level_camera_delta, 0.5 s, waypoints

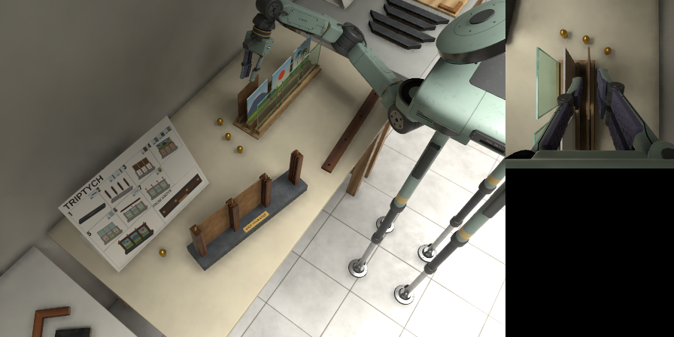R -15 1151 1100, -27 89 -36, -80 1 60, 20. Base. Camera 1360, 0 85 53, 100 0 0

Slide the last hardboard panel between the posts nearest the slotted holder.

R499531499500500501500 B500500500
